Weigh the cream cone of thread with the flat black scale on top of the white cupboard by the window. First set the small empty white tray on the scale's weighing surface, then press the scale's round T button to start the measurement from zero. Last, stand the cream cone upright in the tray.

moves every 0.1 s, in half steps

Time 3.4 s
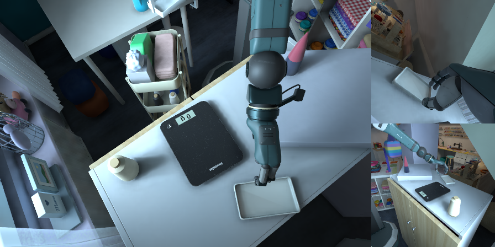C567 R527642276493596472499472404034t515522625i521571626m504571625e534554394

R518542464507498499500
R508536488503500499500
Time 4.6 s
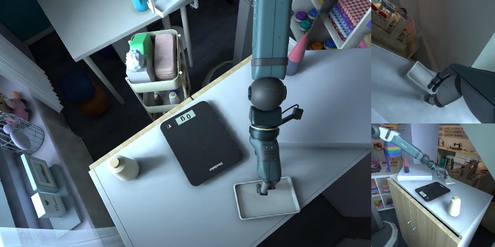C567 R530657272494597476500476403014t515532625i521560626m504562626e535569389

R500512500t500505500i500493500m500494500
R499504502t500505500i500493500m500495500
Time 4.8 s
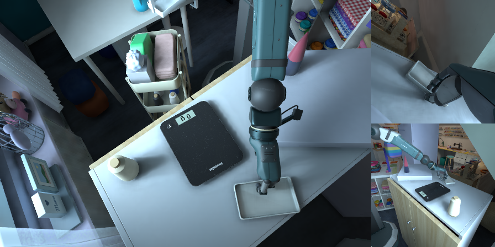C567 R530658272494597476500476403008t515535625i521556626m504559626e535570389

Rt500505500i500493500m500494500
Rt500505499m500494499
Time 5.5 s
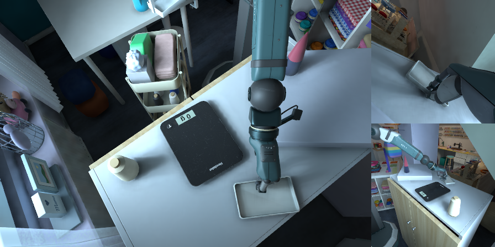C567 R530658272494597476500476403000t515539624i522551626m504555625e535570389

Ri498483492
hold
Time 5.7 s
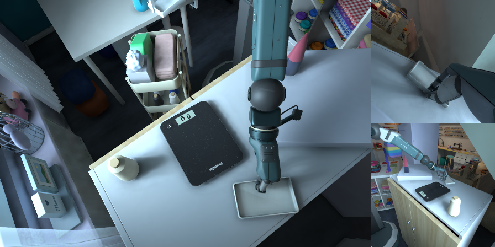C567 R530658272494597476500476403000t514540624i518552626m503554625e535570389

hold
hold
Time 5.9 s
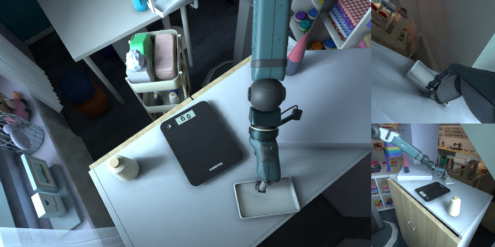C567 R530658272494597476499476403000t515539624i524550626m503554625e535570389

R500486500
R500470500
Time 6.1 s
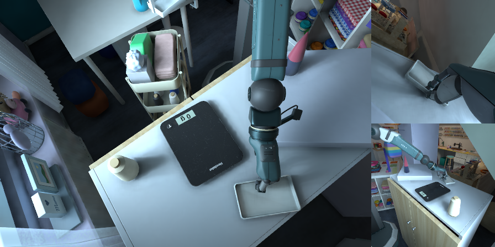C567 R530657272494597476499476403000t516539624i525550625m503554625e535570389

R497454501
R495448506
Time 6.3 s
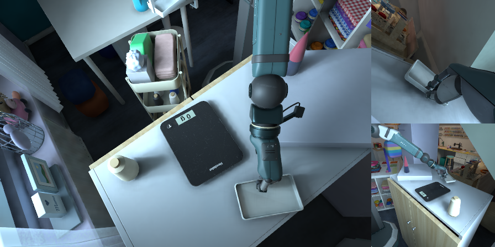C567 R530654272494597476499476403000t516539624i525550625m503554625e535566390

R491450511
R488458512500502500500
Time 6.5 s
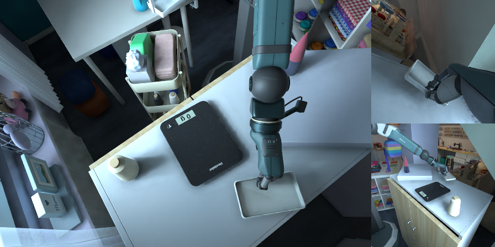C567 R529647273494597476499476403000t516539624i525550625m503554625e535562391

R490476507
hold
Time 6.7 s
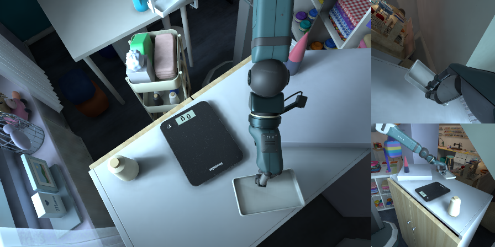C567 R528644274494597476499476403000t515539624i525550625m503554625e534559392

hold
hold
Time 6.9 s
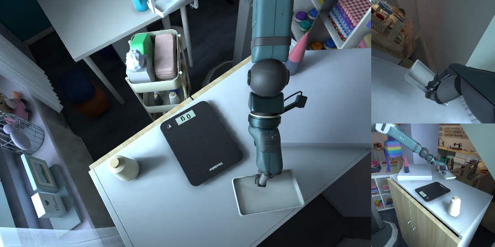C567 R528645274494597476499476403000t516539624i525550625m503554625e534559392

R483498519500502500500t504524490i494484492m501492496
R464498537500506500500
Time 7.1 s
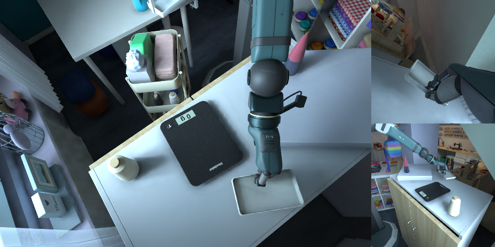C567 R528645274493597476498476403000t516539624i525550625m503554625e534558393

R447496551500508500500
R436498561500510500500
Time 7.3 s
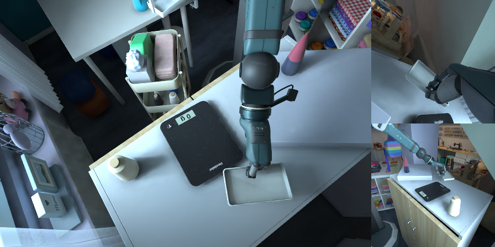C567 R523644278493597476496476403000t516539624i523550625m504554625e532553395

R428498569500512500500
R424498573500514500500
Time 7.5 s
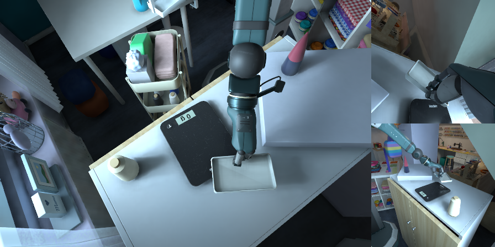C567 R514644287492597476491475403000t516539624i523550625m504554625e529547398

R421498574500514500500
R422500572502514501500
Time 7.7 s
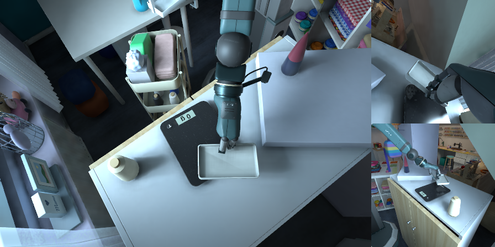C567 R506644295490597476486475404000t516539624i523550625m504554625e525543401

R430506565503514499500
R441516555503512499500
